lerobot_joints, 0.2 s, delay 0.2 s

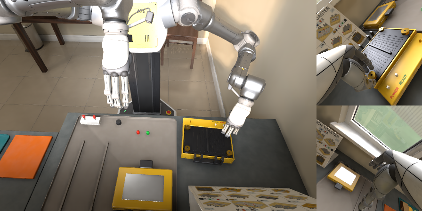R joints 106 40 -67 98 -104 94 -100, 561 38 442, 0 0 -100, 100 0 0, 104, tips 9 -10 133, 25 112 135, 7 113 135, -11 113 131. L joints -15 62 2 125 63 -58 -3, 453 454 76, -1 0 -100, -88 48 1, 26, tips 15 -30 134, 26 -72 135, 7 -72 136, -11 -44 69. Torso joints 723. Base. Camera 949 151 836, -64 -3 -77, -4 100 0
{"right_j1.pos": 106.3, "right_j2.pos": 39.7, "right_j3.pos": -66.5, "right_j4.pos": 97.7, "right_j5.pos": -103.8, "right_j6.pos": 93.7, "right_j7.pos": -100.3, "right_grip.pos": 100, "right_thumb_x.pos": 8.8, "right_thumb_y.pos": -10.0, "right_thumb_z.pos": 133.1, "right_index_x.pos": 24.9, "right_index_y.pos": 112.2, "right_index_z.pos": 134.9, "right_middle_x.pos": 6.5, "right_middle_y.pos": 112.7, "right_middle_z.pos": 135.3, "right_ring_x.pos": -11.4, "right_ring_y.pos": 113.1, "right_ring_z.pos": 131.3, "left_j1.pos": -14.6, "left_j2.pos": 61.9, "left_j3.pos": 2.0, "left_j4.pos": 125.1, "left_j5.pos": 62.9, "left_j6.pos": -58.5, "left_j7.pos": -3.4, "left_grip.pos": 25, "left_thumb_x.pos": 15.1, "left_thumb_y.pos": -29.7, "left_thumb_z.pos": 134.2, "left_index_x.pos": 25.8, "left_index_y.pos": -71.7, "left_index_z.pos": 135.1, "left_middle_x.pos": 7.0, "left_middle_y.pos": -72.1, "left_middle_z.pos": 135.6, "left_ring_x.pos": -10.5, "left_ring_y.pos": -44.2, "left_ring_z.pos": 68.7, "t1.pos": 722.6, "forward.pos": 0.0, "left.pos": 0.0, "turn_left.pos": 0.0}

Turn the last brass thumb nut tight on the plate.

{"right_j1.pos": 106.3, "right_j2.pos": 39.6, "right_j3.pos": -66.6, "right_j4.pos": 97.6, "right_j5.pos": -103.9, "right_j6.pos": 93.6, "right_j7.pos": -100.3, "right_grip.pos": 100, "right_thumb_x.pos": 8.8, "right_thumb_y.pos": -9.9, "right_thumb_z.pos": 133.1, "right_index_x.pos": 24.9, "right_index_y.pos": 112.2, "right_index_z.pos": 134.9, "right_middle_x.pos": 6.5, "right_middle_y.pos": 112.7, "right_middle_z.pos": 135.4, "right_ring_x.pos": -11.4, "right_ring_y.pos": 113.0, "right_ring_z.pos": 131.4, "left_j1.pos": -10.7, "left_j2.pos": 41.7, "left_j3.pos": -2.5, "left_j4.pos": 131.5, "left_j5.pos": 16.1, "left_j6.pos": -83.6, "left_j7.pos": 45.6, "left_grip.pos": 25, "left_thumb_x.pos": 15.4, "left_thumb_y.pos": -29.6, "left_thumb_z.pos": 134.4, "left_index_x.pos": 25.8, "left_index_y.pos": -71.6, "left_index_z.pos": 135.1, "left_middle_x.pos": 7.0, "left_middle_y.pos": -71.8, "left_middle_z.pos": 135.6, "left_ring_x.pos": -10.5, "left_ring_y.pos": -43.4, "left_ring_z.pos": 70.6, "t1.pos": 723.2, "forward.pos": -0.1, "left.pos": 0.0, "turn_left.pos": 0.0}
